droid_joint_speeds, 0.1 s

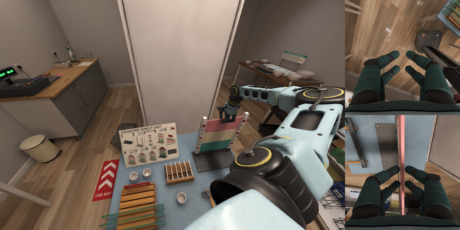R joints 38 104 -63 79 106 -64 5, 319 -664 1127, 8 -4 -100, 86 -50 9, 10, tips 19 -13 131, 19 13 131, -19 13 131, -19 -13 130. L joints 95 133 -84 130 -86 100 -92, 204 499 1226, 0 0 -100, 0 -100 0, 12, tips 19 15 131, 19 -14 131, -19 -14 131, -19 14 131. Torso joints 917. Base. Head -40 40. Camera 116 -55 1627, 59 -49 -64, -64 -77 0

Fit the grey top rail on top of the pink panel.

[0.06, 0.15, 0.14, 0.10, 0.01, -0.21, 0.02, 0.86, 0.000, -0.055, 0.000, 0.000, 0.062, 0.000, 0.000, 0.070, 0.000, 0.000, -0.064, 0.000, 0.00, 0.00, 0.00, 0.00, 0.00, 0.00, 0.00, 0.89, 0.000, 0.000, 0.000, 0.000, 0.000, 0.000, 0.000, 0.000, 0.000, 0.000, 0.000, 0.000, 0.000, 0.000, 0.000, 0.00, 0.00, 0.00]
